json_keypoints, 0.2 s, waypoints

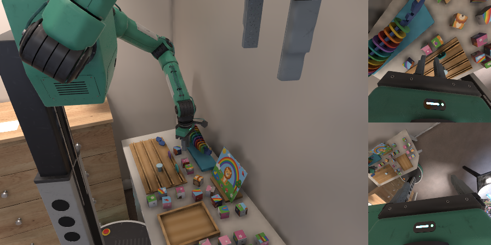R 420 -551 800, 0 0 -100, 0 -100 0, 110. L 398 177 132, 0 0 -100, -55 -84 0, 22. Base. Camera 292 -847 889, 8 85 -52, 99 -11 -2
{"right": {"points": [420.5, -551.2, 919.9, 420.2, -486.1, 799.9, 420.2, -616.1, 799.8]}, "left": {"points": [397.8, 177.3, 251.9, 386.4, 159.6, 131.9, 409.6, 195.0, 131.9]}, "base": [0.0, 0.0, 0.000]}

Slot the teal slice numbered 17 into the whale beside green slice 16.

{"right": {"points": [420.6, -551.1, 919.7, 420.4, -486.0, 799.8, 420.5, -616.0, 799.7]}, "left": {"points": [368.6, 167.2, 236.6, 350.7, 152.3, 116.6, 386.7, 181.5, 116.6]}, "base": [0.1, -0.1, -0.001]}
